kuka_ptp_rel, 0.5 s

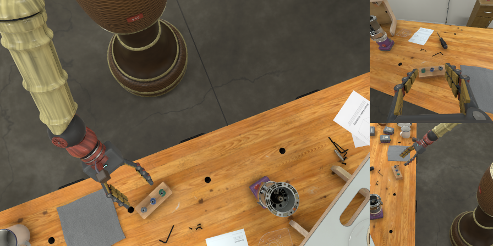R joints 24 25 49 69 95 30 54, 781 -180 146, 70 24 -67, 31 -95 -1, 79. Torso joints 366. Camera 745 -13 940, -13 5 -99, 36 93 0

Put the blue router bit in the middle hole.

END
